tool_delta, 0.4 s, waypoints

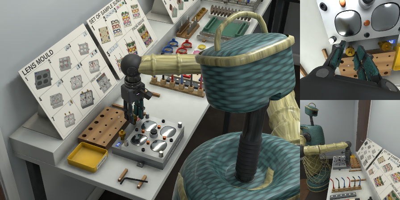R -69 1033 1316, 0 100 0, -77 0 -64, 35. Base. Camera 1115, 0 59 81, 100 1 0

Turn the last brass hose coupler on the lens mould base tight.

R500501502500500461500
